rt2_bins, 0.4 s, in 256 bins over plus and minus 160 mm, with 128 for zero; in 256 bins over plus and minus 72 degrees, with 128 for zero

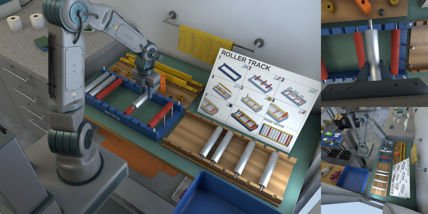R 447 -10 127, 1 0 -100, 1 -100 0, 27. Base. Camera -247 -539 912, 59 39 -70, 56 -83 1

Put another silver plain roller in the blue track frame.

0 127 204 124 128 128 128 255 128 128 128
